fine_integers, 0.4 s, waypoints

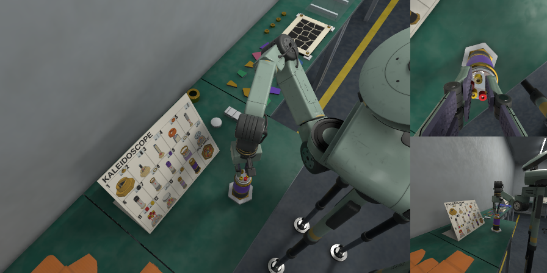R 415 171 178, 0 0 -100, -71 -70 0, 18. Base. Camera 232 575 1088, 34 -40 -85, -80 -60 -3
41495,17080,17844,28976,-12098,45,1793,0,0,0

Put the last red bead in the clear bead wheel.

44997,14108,19250,28982,-12107,58,2796,5,0,0
